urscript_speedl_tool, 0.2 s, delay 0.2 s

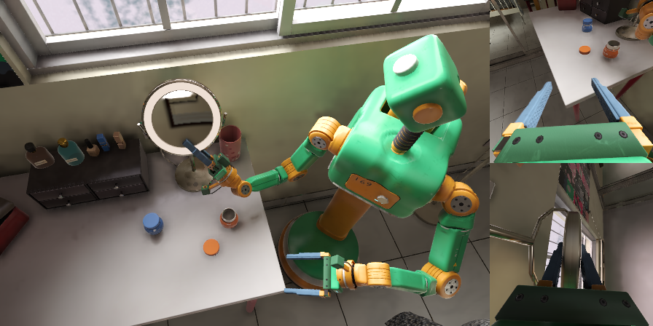R -145 727 527, -68 -67 30, 18 -54 -82, 28. L 148 891 204, -85 51 13, 15 0 99, 80. Camera 987, 2 85 53, 100 -3 0

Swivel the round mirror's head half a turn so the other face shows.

speedl(in_tool([0.001, 0.002, -0.001, 0.00, 0.00, 0.00]), a=5) # right
rq_move(223) # right
speedl(in_tool([0.000, 0.000, 0.000, 0.00, 0.00, 0.00]), a=5) # left
rq_move(0) # left
